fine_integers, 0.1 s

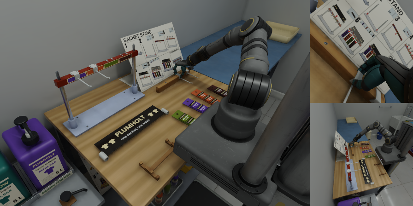R 512 -309 39, 12 0 -99, 99 0 12, 23, tips 13 20 104, 17 56 105, 4 56 105. Base. Camera -43 551 628, 50 -59 -63, -74 -67 4
51238,-30898,3901,21585,21647,1313,2337,1290,2029,10424,1696,5602,10531,396,5649,10532,0,0,0

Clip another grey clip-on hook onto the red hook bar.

51205,-30914,3913,21588,21639,1309,864,1499,4402,9634,1705,3998,9983,375,4742,10183,-15,4,0
